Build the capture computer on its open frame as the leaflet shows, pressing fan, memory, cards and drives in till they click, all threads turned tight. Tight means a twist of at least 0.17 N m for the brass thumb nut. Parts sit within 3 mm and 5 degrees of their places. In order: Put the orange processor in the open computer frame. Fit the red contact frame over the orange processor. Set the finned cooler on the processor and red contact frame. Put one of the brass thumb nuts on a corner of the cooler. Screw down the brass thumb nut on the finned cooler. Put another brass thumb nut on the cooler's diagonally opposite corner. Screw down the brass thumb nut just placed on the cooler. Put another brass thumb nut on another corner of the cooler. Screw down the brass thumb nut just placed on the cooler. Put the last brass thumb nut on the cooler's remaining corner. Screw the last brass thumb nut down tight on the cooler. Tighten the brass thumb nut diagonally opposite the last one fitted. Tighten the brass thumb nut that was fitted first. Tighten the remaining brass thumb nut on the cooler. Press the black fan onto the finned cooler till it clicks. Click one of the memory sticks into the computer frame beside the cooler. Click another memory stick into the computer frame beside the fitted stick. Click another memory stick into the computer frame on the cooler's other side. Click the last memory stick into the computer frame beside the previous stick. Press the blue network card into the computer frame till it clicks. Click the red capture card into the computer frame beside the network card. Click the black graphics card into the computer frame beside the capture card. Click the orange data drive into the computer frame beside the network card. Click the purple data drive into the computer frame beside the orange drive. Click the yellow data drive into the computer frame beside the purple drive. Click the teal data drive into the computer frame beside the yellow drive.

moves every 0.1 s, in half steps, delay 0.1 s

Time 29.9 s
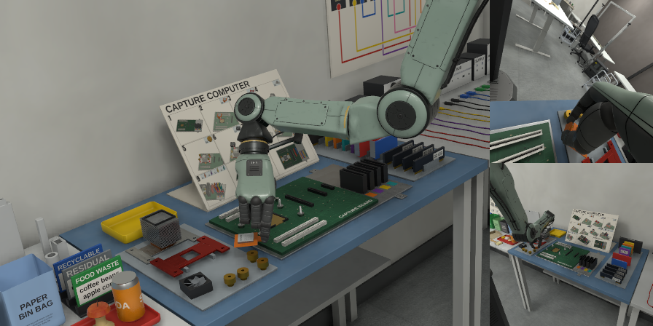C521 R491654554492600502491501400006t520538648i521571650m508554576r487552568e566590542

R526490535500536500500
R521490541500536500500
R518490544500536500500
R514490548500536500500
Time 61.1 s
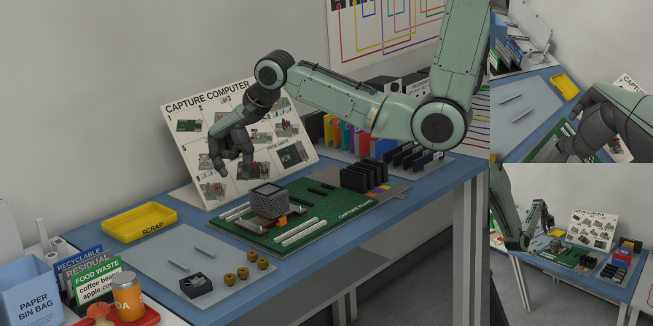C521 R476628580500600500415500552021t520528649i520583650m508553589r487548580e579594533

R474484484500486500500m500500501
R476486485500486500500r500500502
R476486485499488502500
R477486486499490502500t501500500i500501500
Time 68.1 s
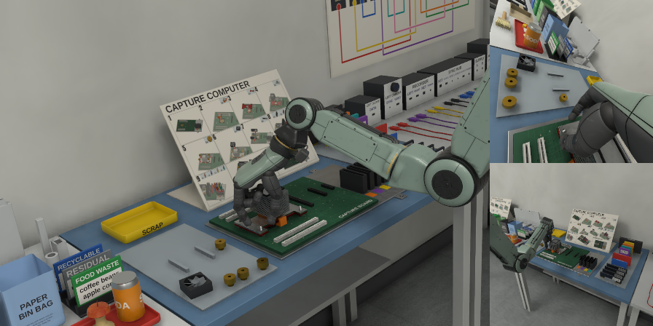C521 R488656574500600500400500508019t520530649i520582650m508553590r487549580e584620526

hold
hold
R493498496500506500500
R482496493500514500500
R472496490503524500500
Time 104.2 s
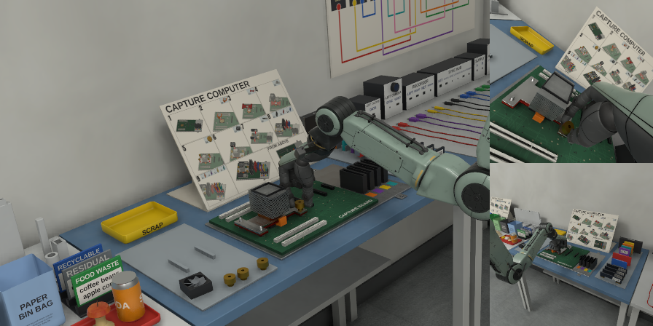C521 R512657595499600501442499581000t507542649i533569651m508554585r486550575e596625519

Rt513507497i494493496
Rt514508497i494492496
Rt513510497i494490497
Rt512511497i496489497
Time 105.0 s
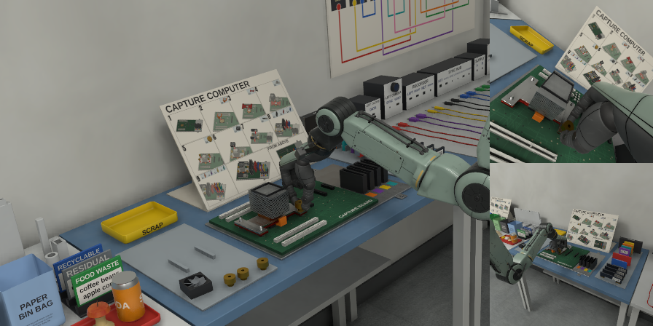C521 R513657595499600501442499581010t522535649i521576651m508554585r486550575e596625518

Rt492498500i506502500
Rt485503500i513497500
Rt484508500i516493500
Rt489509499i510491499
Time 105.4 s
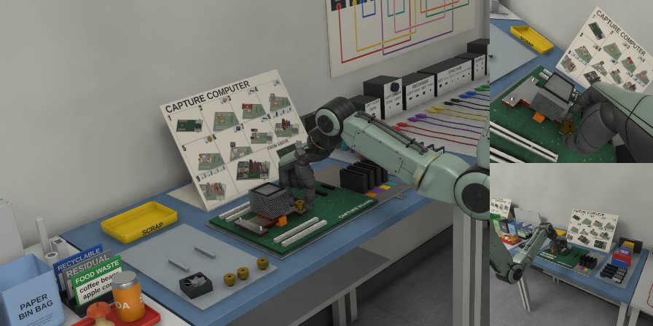C521 R512657595499600501442499581012t510534649i531577651m508554585r486550575e596625518

Rt498510499i502491499
Rt506511499i496490498
Rt509511499i494489497
Rt510506500i495493498
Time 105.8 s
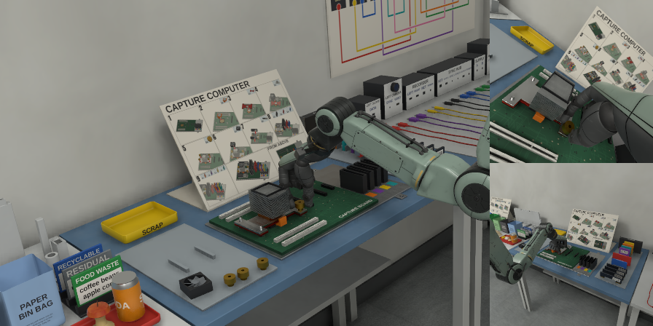C521 R512657595499600501442499581000t505544649i536567650m508554585r486550575e596625518

hold
Rt511505499i495494497
Rt511506498i494493497
Rt512507497i493493496
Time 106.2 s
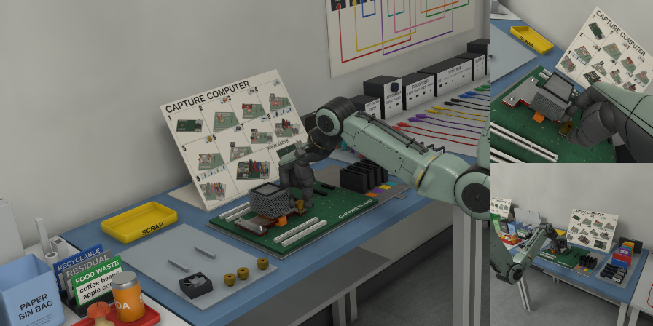C521 R512657595499600501442499581001t508541649i533569651m508554585r486550575e596625518

Rt512508497i493492496
Rt512509497i494491497
Rt511511497i495490497
Rt510512497
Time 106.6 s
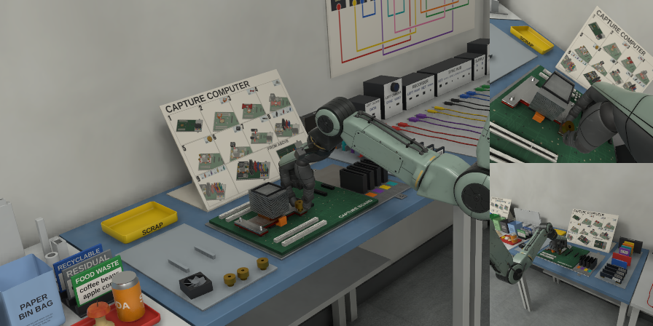C521 R512657595499600501442499581008t516537649i524573651m508554585r486550575e596625519

Rt504499500i498501500
Rt502496500i499504500
Rt501496500i500505500
Rt496497499i504503499
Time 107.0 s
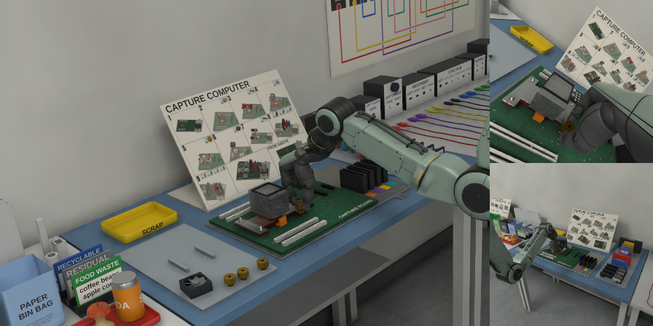C521 R512657595499600501442499581012t521534649i520577651m508554585r486550575e596625518

Rt488501500i511499500
Rt483506500i515494500
Rt485509500i513492500
Rt494509499i505492499
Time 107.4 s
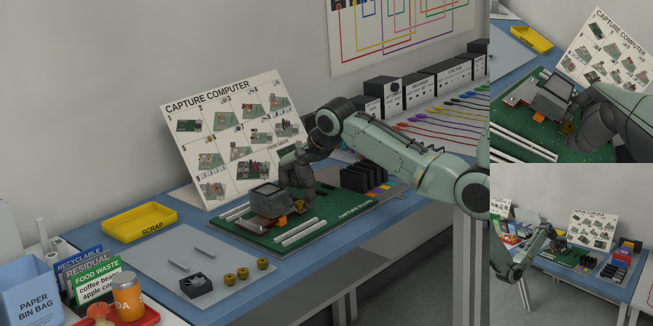C521 R512657595499600501442499581010t507535649i534575651m508554585r486550575e596625518

Rt504510499i498490498
Rt509511499i494489497
Rt510507500
Rt510506500i495493498
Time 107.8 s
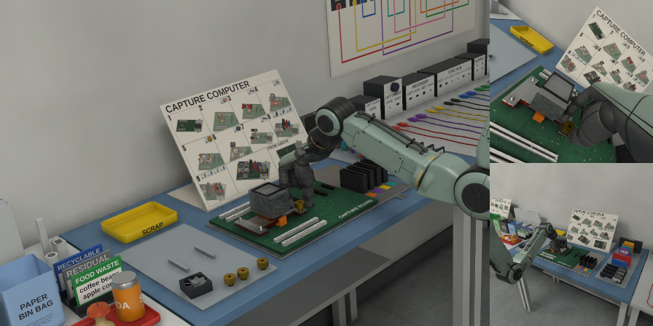C521 R512657595499600501442499581000t506543649i535568650m508554585r486550575e596625518

Rt510506499i495493498
Rt511506498i494493497
Rt512507498i493493497
Rt513508497i493492496
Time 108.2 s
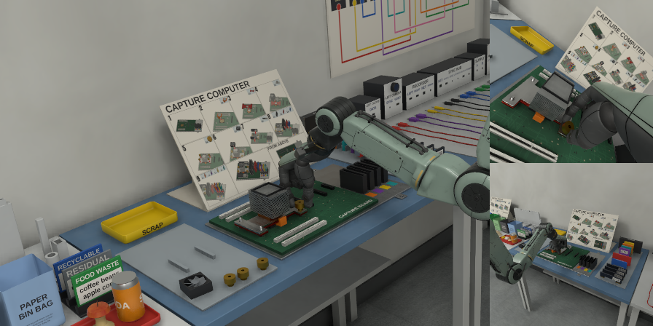C521 R512657595499600501442499581003t508540649i532570651m508554585r486550575e596625519

Rt513509497i493491496
Rt513511497i495490497
Rt511512497i497489497
Rt505500500i498500500
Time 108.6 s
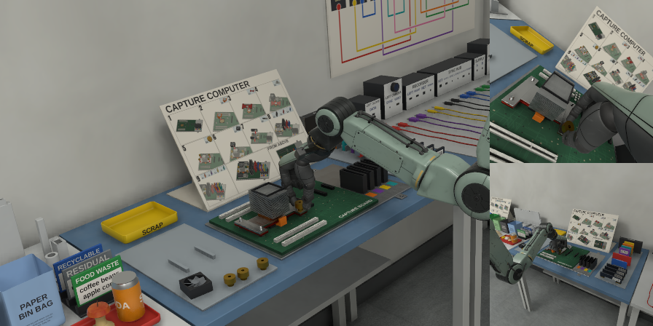C521 R513657595499600501442499581008t518536649i522574651m508554585r486550575e596625519

Rt503497500i499503500
Rt502496499i499504499
Rt499497499i502503499
Rt491499500i508501500
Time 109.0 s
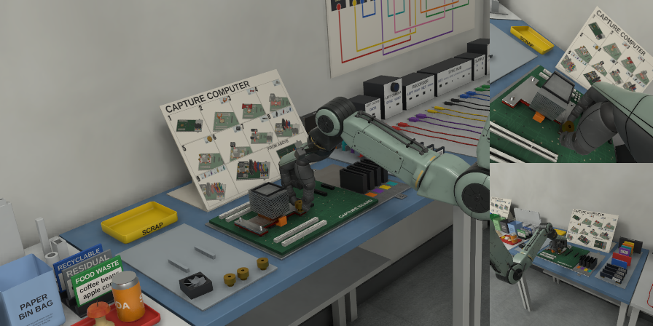C521 R512657595499600501442499581013t522533649i521577650m508554585r486550575e596625518

Rt485504500i514496500
Rt484508500i515492500
Rt490509500i508492500
Rt499510500i500491499
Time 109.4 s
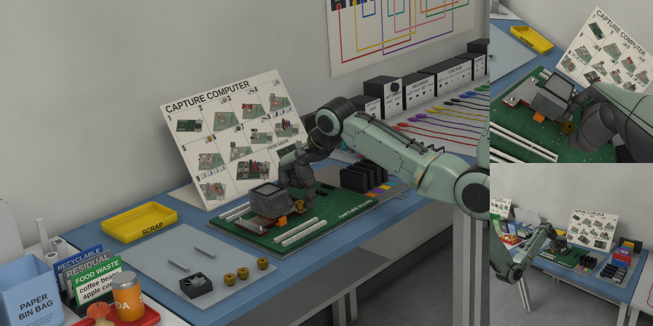C521 R512657595499600501442499581007t505537649i537573651m508554585r486550575e596625518

Rt507511499i495489497
Rt510511499i494489497
Rt510506500i495493498
hold
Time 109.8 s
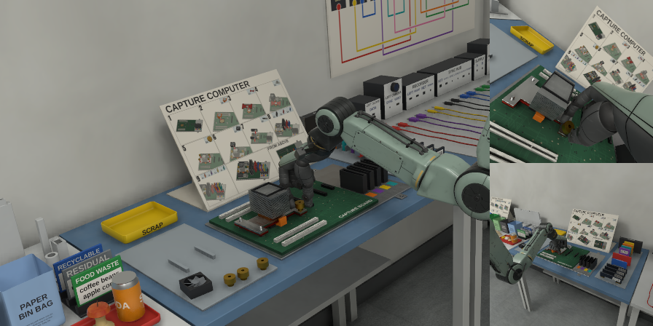C521 R512657595499600501442499581000t506544649i535567650m508554585r486550575e596625518

Rt511506499i495493497
Rt512506498i494493497
Rt513507497i493493496
Rt513508497i493492496
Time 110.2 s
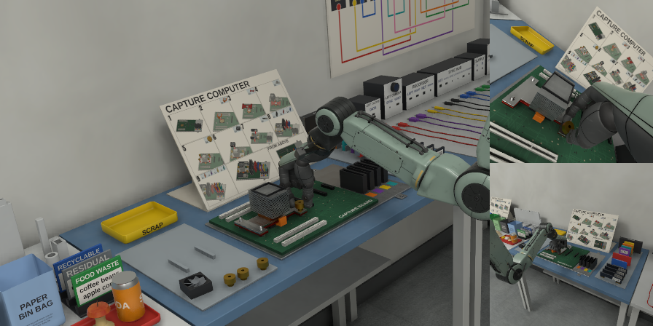C521 R512657595499600501442499581003t509540649i531570651m508554585r486550575e596625518

Rt513509497i494491497
Rt513510497i496491497
Ri498490497
Rt507508498i499492498
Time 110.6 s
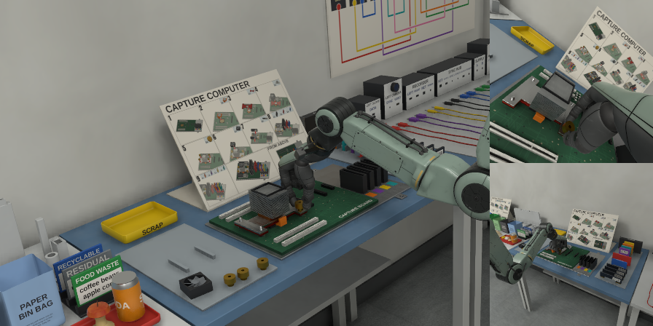C521 R512657595499600501441499581007t515537649i523573651m508554585r486550575e596625518

Rt506501499i499500499
Rt506495500i498505500
hold
Rt502497500i499503500
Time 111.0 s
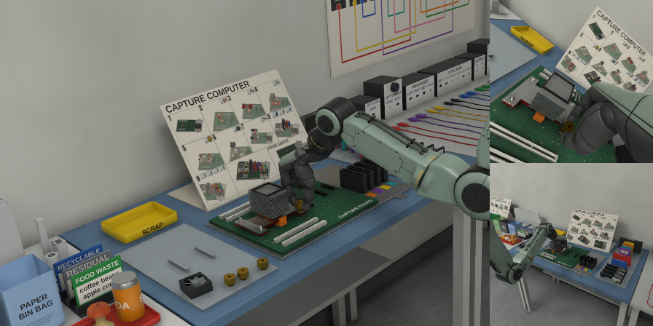C521 R512657595499600501442499581012t521534649i521577651m508554585r486550575e596625518

Rt499499500
Ri501501500
Rt501500500i500499500
Rt499500500i500501500m500500502r500499501
Rm500499505r500498504
Rr500498504
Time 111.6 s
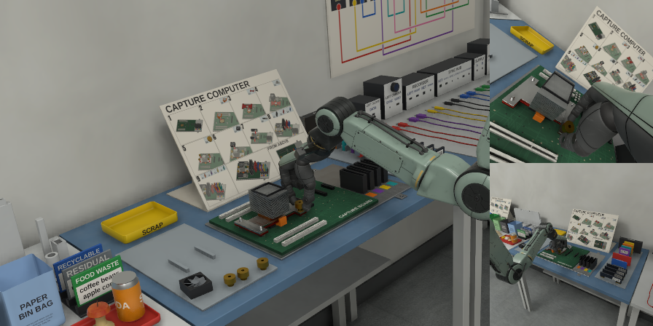C521 R512657595499600501442499581015t521532649i521579651m508553586r486550576e596625518

R500492500t499499500i499502499m500500502r500499503
R500472500t499498500i499503499m500500501
R500450497i499503500
R496428492500498500500
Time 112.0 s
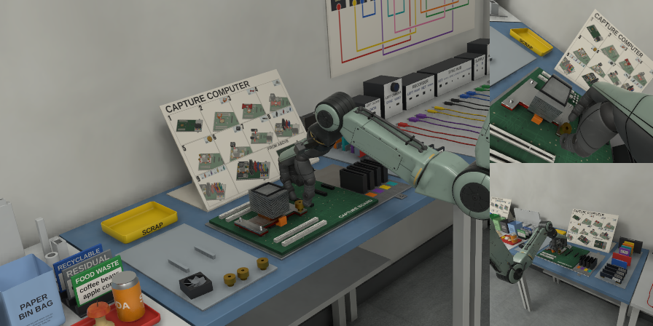C521 R512653595499600501442499581017t520531649i520581650m508553590r487548580e596625519

R491422480498494499500
R482434462498490499500
R474458444498486499500
R465484427498484496500
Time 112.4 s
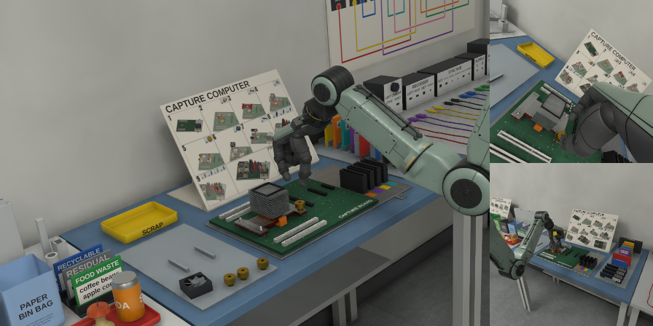C521 R510638589499600501437499578019t519530649i520583650m508553590r487548580e591624521

R461506416498480496500
R459518411497480497500
R461524413497480497500
R461528413497480497500
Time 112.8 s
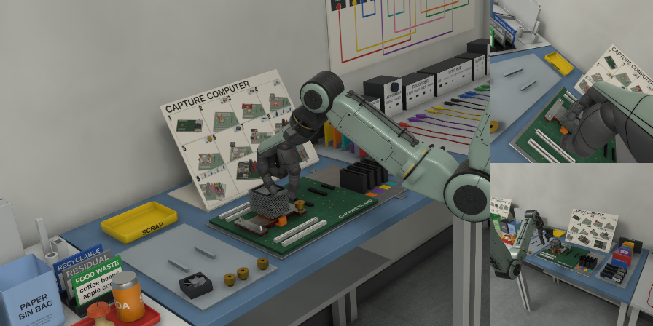C521 R501640570502600500427502568019t519530649i520583650m508553590r487548580e590624516

R461528413498480499500
R461526413498480499500
R462526417497480497500
R468522429498482499500
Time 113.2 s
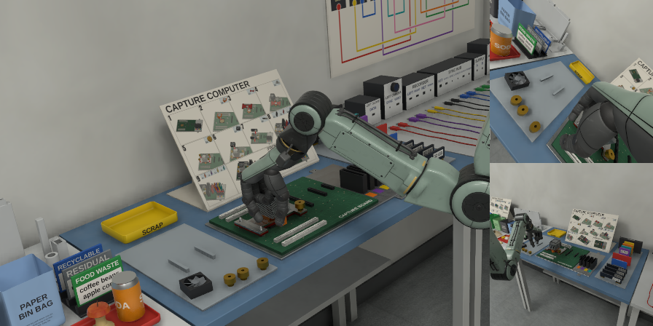C521 R493646551504600500417504556019t519530649i520583650m508553590r487548580e590625511

R477520447498488499500
R487524469497494500500
R495528488499496502500
R498532496
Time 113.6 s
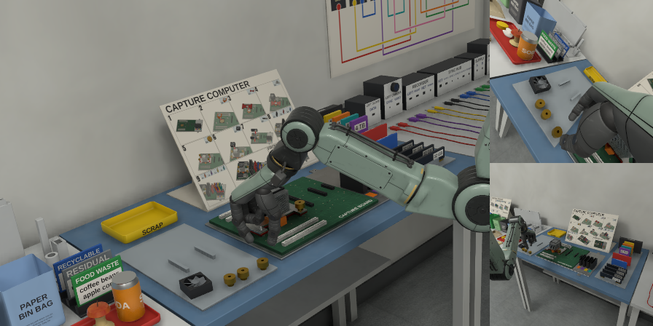C521 R488651541505600499413505549019t519530649i520583650m508553590r487548580e589625508

R500528500
R500514500
R500504500
hold
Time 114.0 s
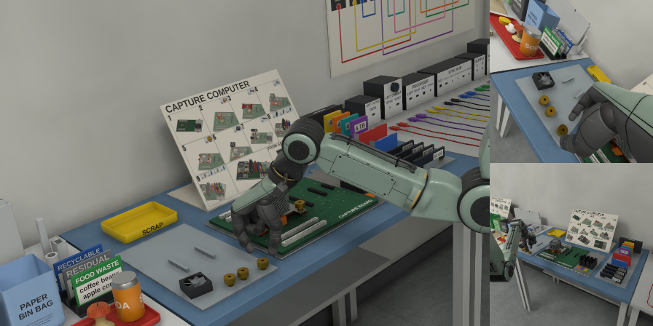C521 R488656540505600499413505549019t519530649i520583650m508553590r487548580e591626508

hold
R502516501
R502532501
R502536501
R500528500
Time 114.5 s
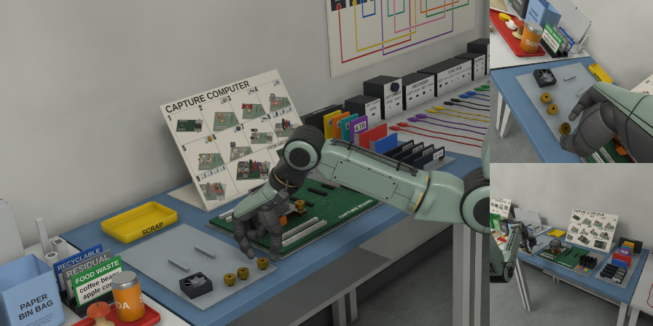C521 R488660541505600499413505549019t519530649i520583650m508553590r487548580e593626507

R500516500
hold
hold
Rt500502500i500497500
Rt500505500i501494500
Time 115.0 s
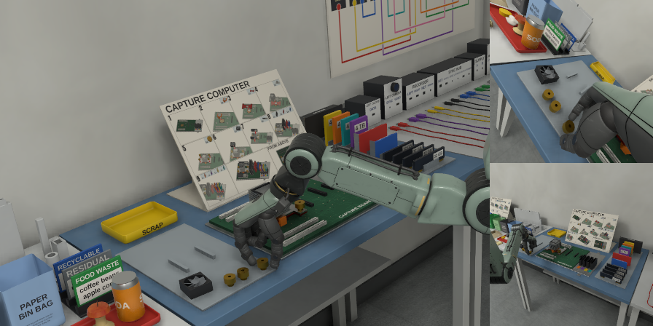C521 R488663541505600499413505549018t519530649i520582650m508553590r487548580e594626507

Rt500505500i501494500
Rt500504500i501494500
Rt500504500i501494500
Rt500501500i500498500
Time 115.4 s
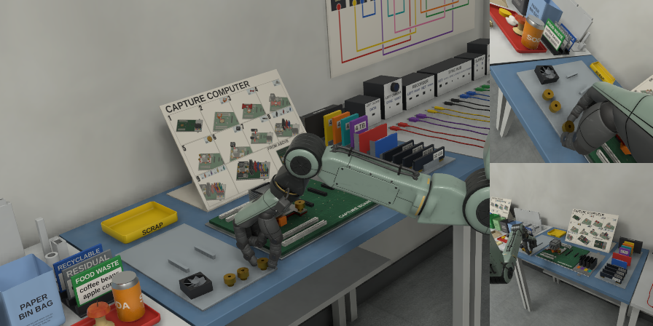C521 R488663541505600499413505549011t519534649i521576651m508553590r487548580e594626507

Rt500505499i500495498m500500498r500500499
Rt501509498i501492497m500499496r500500496
Rt501510497i501490497
Rt502511497i502490497m500500496r500500496
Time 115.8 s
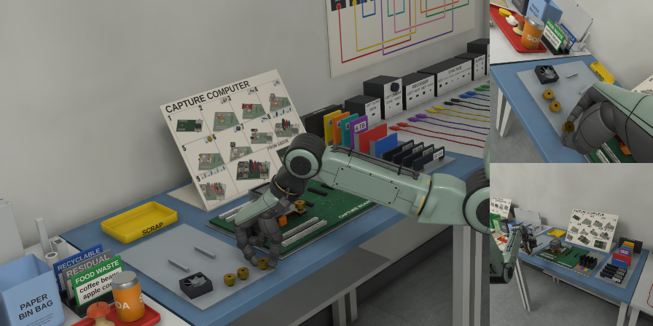C521 R488663541505600499413505549009t519535649i521574650m508552587r487548577e594626507

Rm500500496r500500497
Rm500500496r500500497
Rm500500496r500501497
R499498502
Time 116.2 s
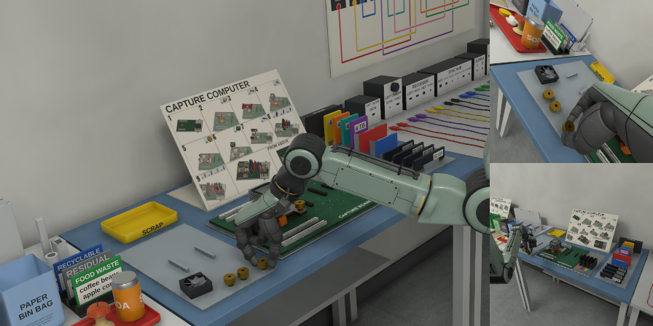C521 R488663541505600499413505549008t519536648i522574650m508552582r487548573e594626507

R497488513m500500496r500501497
R494478529500498500500
R487476557500496500500m500500497r500501497
R480478580500496500500
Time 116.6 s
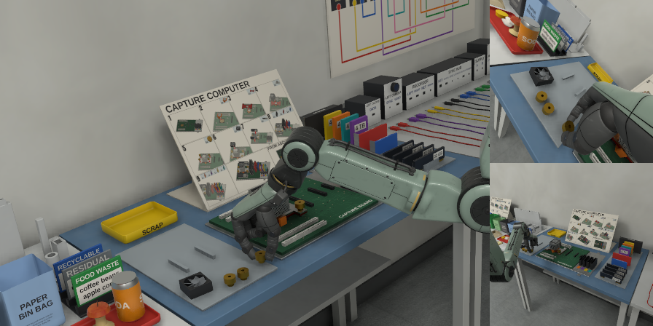C521 R487660545505600500412505548008t519536648i522574650m508552578r486550570e592626508

R475476596500496500500m500501498r500501498
R474476603500496500500
R474474603500494500500
R475474602500494500500
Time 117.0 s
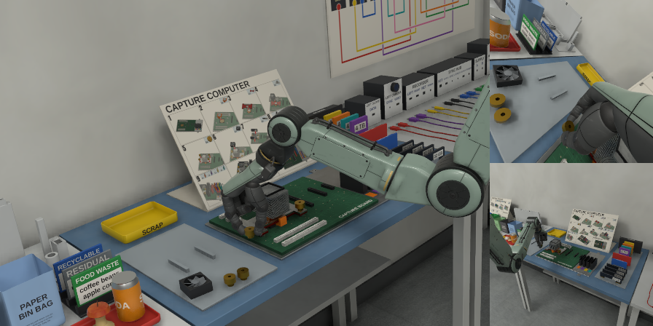C521 R481655566505600499411505545009t519536648i522574650m508553576r486551567e582621518

R477478593502496501500
R482484578502496501500
R488498552
R493510528
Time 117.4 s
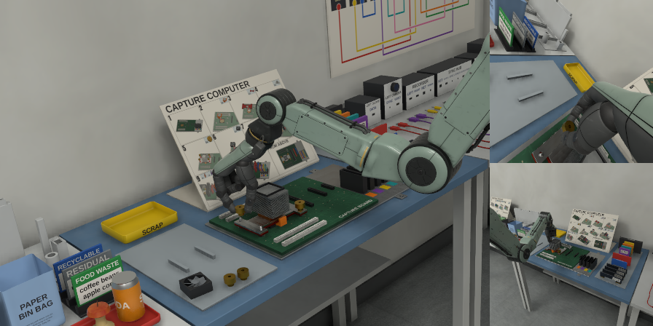C521 R477651586506600499409505541009t519536648i522574650m508553576r486551567e573614530

R498512509
hold
R500500500t503510498m500501500r500501500
hold
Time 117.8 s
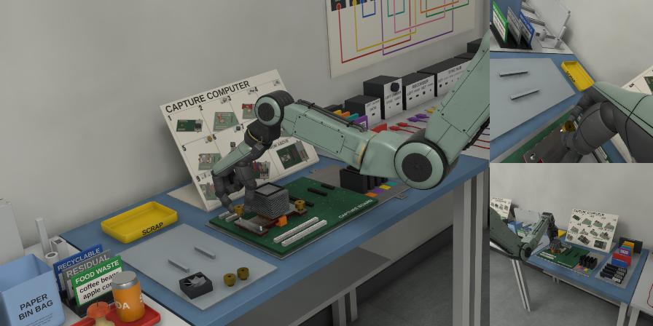C521 R476653588505600499409505541009t519536648i522574650m508553576r486551567e572613532

hold
R500508500
R500514500501498498500
R501516498
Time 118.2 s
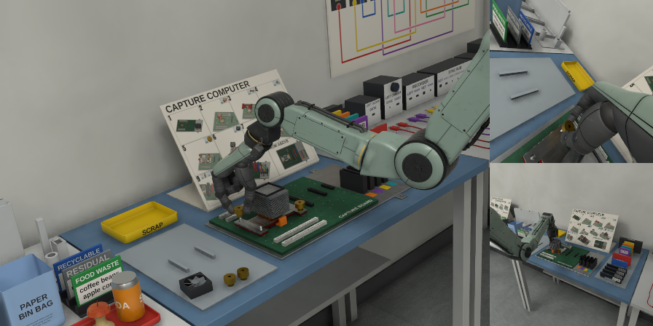C521 R476654588505600500409505541009t520536649i522574650m508554576r486552567e572613532

R500514500
hold
hold
hold
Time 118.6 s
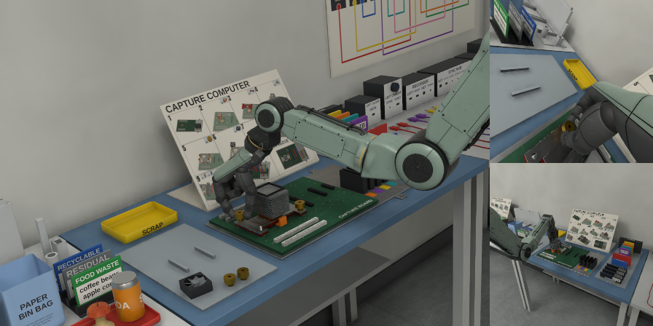C521 R476657588506600500409505540009t520536649i522574650m508554576r486552567e572613532

Rt501510498m500500501r500500501
Rt500500499i500500499m500500502r500499502
Rt500495500i501505500m500500503r500499503
Rt496496500i504504500m500500503
Rt489500500i510500500m500500503r500500502
Rt485506500i514494500r500500502
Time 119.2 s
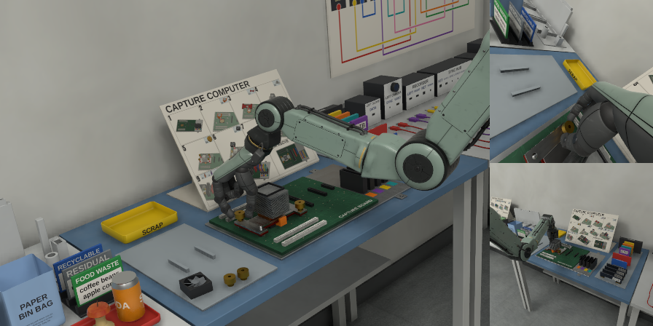C521 R476657588506600500409505540015t517532649i524578650m508554579r486551570e572613532

Rt487508500i513492500m500500502
Rt494509500i506492500r500500502
Rt503510500i498491499m500500502
Rt508511499i493489497
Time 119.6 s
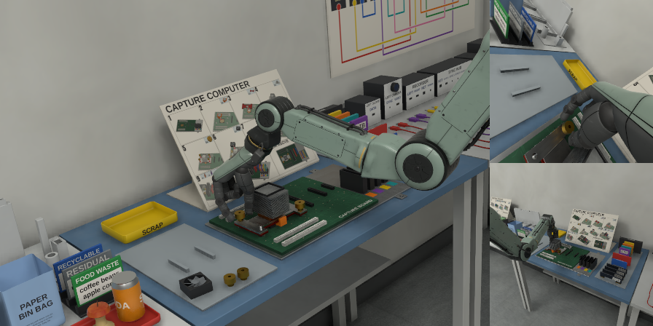C521 R476657588506600500409505540002t503541649i538569650m508554581r486551573e572613532

Rt511507500
Rr500499501
Rt510506499i495493497
Rt511506498i494493497m500500501
Rt512506498i493493497
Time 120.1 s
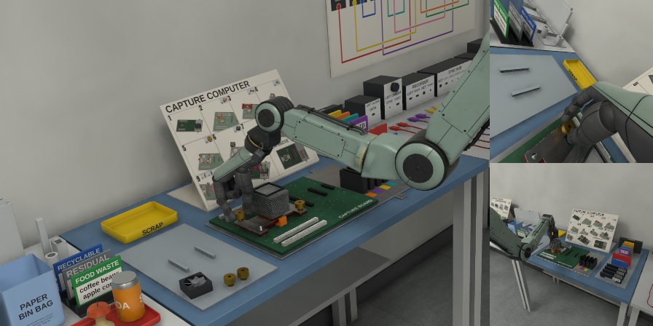C521 R476657588506600500409505540000t507543649i535568650m508554583r486550574e572613532

Rt513507497i493493496
Rt513508497i493492496
Rt513510497i494491496
Rt511511497
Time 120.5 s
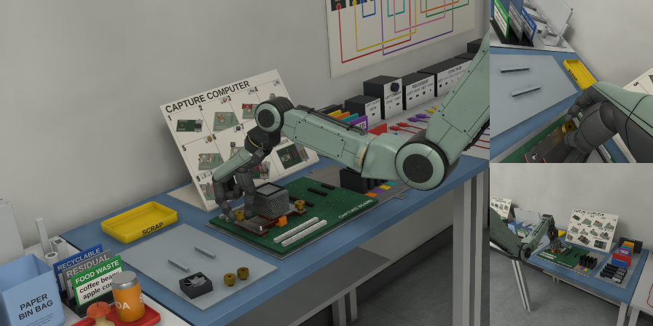C521 R476657588506600500409505540007t514537649i527573650m508554583r486550574e572613532

Rt505500500i497500500
Rt502498500i498502500r500500501
Rt501495500i498504500
Rt498496500i501503500
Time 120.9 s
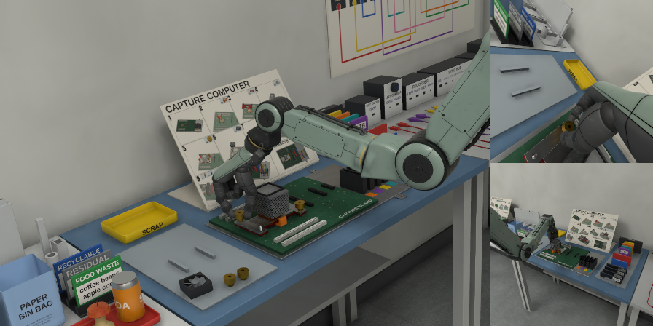C521 R476657588506600500409505540011t521535649i521576650m508554583r486550574e572613532

Rt492499500i508501500
Rt485504500i514497500
Rt484509500i515493500
Rt490509499i510492499
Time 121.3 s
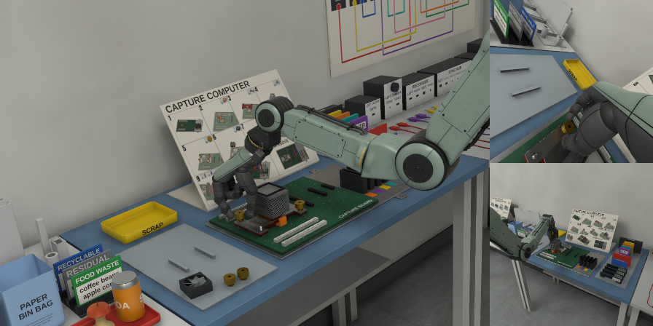C521 R476657588506600500409505540014t513533649i529577650m508554584r486550575e572613532

Rt499510499i501491499
Rt507511499i495489498
Rt509511499i493488497
Rt510506500i495492498
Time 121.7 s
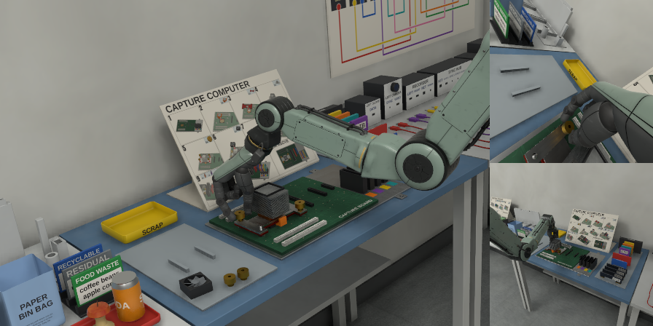C521 R476657588506600500409505540000t505543649i536568650m508554584r486550575e572613532

R500502500i495493497
Rt511506499i495493497
Rt512506498i494493496
Rt513506497i493493496
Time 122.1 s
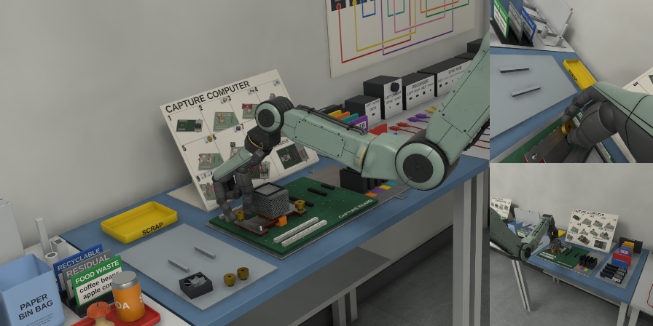C521 R476657588506600500409505540000t507542649i534569650m508554584r486550575e572613532

Rt514507497i493493496
Rt513509497i493491497
Rt512511497i495490497
hold
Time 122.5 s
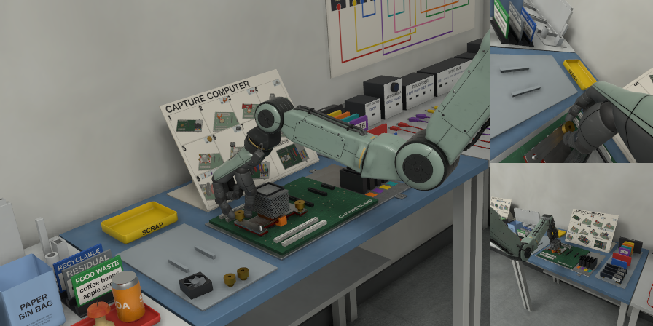C521 R476657588506600500409505540008t515536649i525573650m508554584r486550575e572613532

Rt503499500i498501500
Rt502496500i499504500
Rt500496500i500505500
Rt495498500i505503500
